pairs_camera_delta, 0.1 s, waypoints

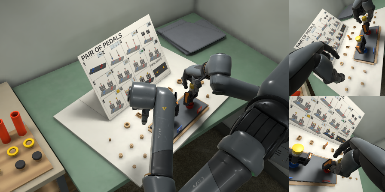R 184 -31 1277, -2 69 72, -49 -64 59, 13, tips 16 26 124, 25 67 125, 6 44 75, -13 41 66. L -4 60 1113, -1 71 71, 10 70 -70, 31, tips 16 -14 123, 26 -79 125, 6 -43 75, -13 -40 67. Base. Camera 1045, 0 -71 -71

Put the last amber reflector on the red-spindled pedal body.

R: position x=-42 y=-26 z=+27 rotation rx=-0.1 ry=-0.1 rz=-0.1 grip=-1 thumb thumb_x=+0 thumb_y=+0 thumb_z=+0 index index_x=+0 index_y=+0 index_z=+0 middle middle_x=+0 middle_y=+0 middle_z=-1 ring ring_x=+0 ring_y=+0 ring_z=-1 | L: position x=+0 y=+0 z=+1 rotation rx=-0.1 ry=-0.2 rz=-0.2 grip=-1 thumb thumb_x=+0 thumb_y=+0 thumb_z=+0 index index_x=+0 index_y=+0 index_z=+0 middle middle_x=+0 middle_y=+0 middle_z=+0 ring ring_x=+0 ring_y=+0 ring_z=-1 | base forward=+0 left=+0 turn_left=+0.0
